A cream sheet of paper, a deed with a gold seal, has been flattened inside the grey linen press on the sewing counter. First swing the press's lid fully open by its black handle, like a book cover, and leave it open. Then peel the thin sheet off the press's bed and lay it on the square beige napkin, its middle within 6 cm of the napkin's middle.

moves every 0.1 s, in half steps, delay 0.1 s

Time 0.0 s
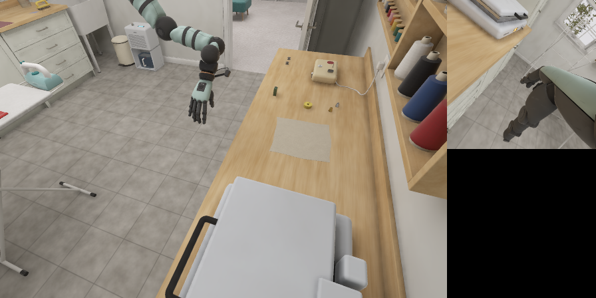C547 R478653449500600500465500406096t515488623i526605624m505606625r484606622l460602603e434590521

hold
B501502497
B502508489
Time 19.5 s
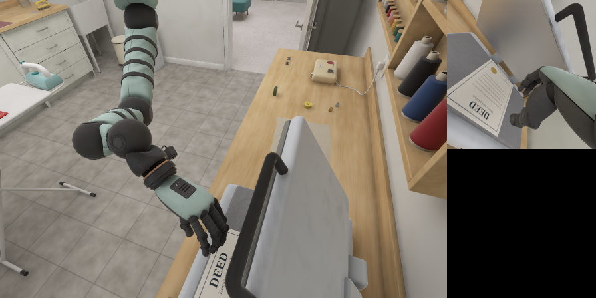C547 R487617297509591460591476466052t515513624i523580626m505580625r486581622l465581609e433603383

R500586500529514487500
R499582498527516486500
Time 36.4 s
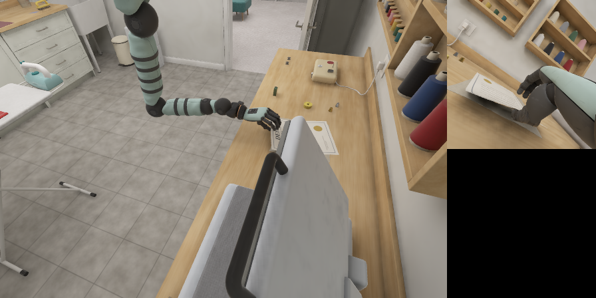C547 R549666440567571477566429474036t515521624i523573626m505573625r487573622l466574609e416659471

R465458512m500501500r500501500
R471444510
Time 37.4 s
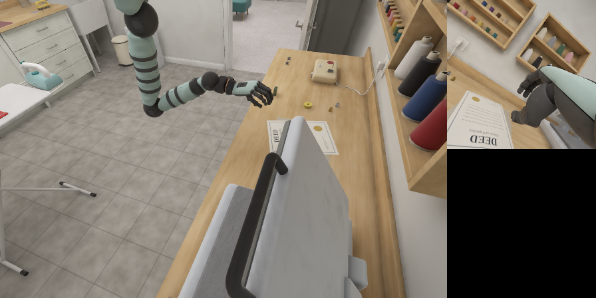C547 R538637443567571477566429475040t515520624i523574626m505574625r487574622l466575609e413658470

R500500500
hold
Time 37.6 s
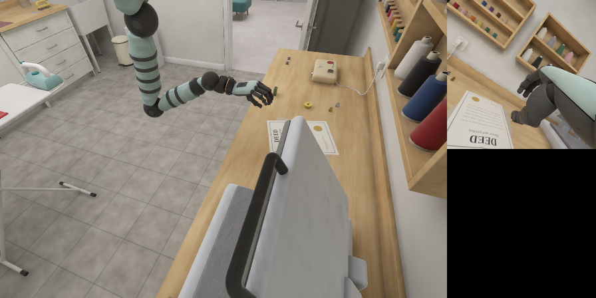C547 R538637443567571477566429474040t515520624i523574626m505574625r487574622l466575609e414658470

hold
hold
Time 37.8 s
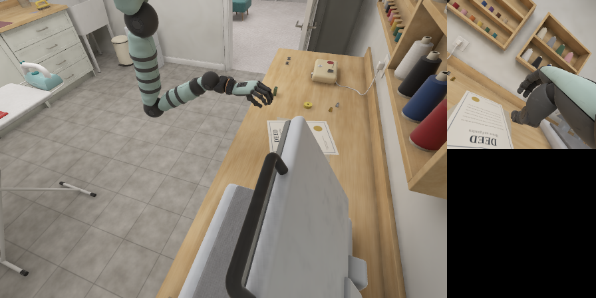C547 R538637443567571477566429474040t515520624i523574626m505574625r487574622l466575609e414658470

hold
hold
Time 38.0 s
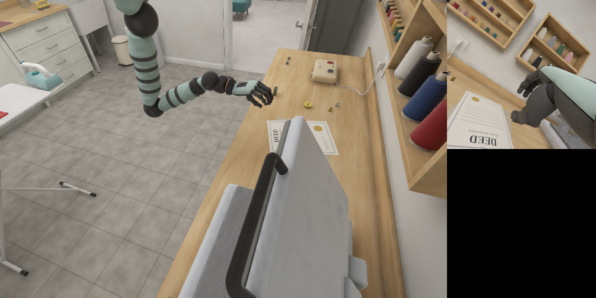C547 R538637443567571477566429474040t515520624i523574626m505574625r487574622l466575609e414658470

hold
hold
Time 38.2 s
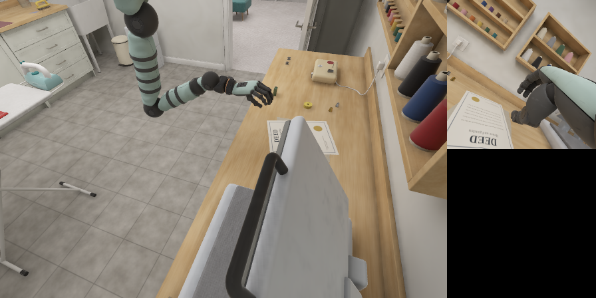C547 R538637443567571477566429474040t515520624i523574626m505574625r487574622l466575609e414658470

done
